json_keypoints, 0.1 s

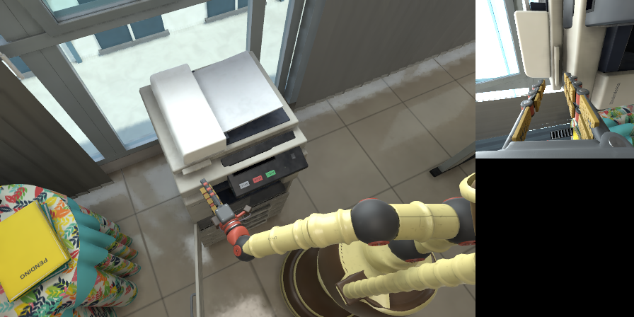R 503 506 583, 98 12 -18, -18 -3 -98, 40. Camera 80 583 1635, 41 -20 -89, -42 -91 1
{"arm": {"points": [385.5, 491.7, 605.1, 508.0, 507.1, 612.4, 497.0, 505.5, 553.5]}}

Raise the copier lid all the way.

{"arm": {"points": [418.6, 500.3, 595.2, 541.9, 506.4, 602.9, 531.0, 505.3, 543.9]}}
